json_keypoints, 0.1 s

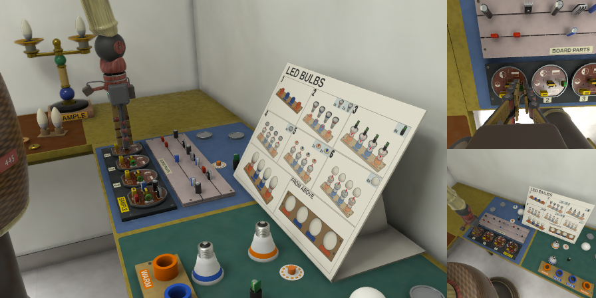R 285 419 839, 0 0 -100, 46 -89 0, 7. Base. Camera 735 -704 1286, -13 91 -39, 99 11 -6
{"arm": {"points": [284.5, 418.6, 958.9, 278.4, 430.6, 838.9, 291.0, 406.5, 838.9]}, "base": [0.0, 0.0, 0.000]}

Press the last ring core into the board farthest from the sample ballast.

{"arm": {"points": [284.7, 418.6, 954.9, 280.3, 427.9, 834.9, 289.7, 409.8, 834.9]}, "base": [0.2, -0.1, 0.000]}
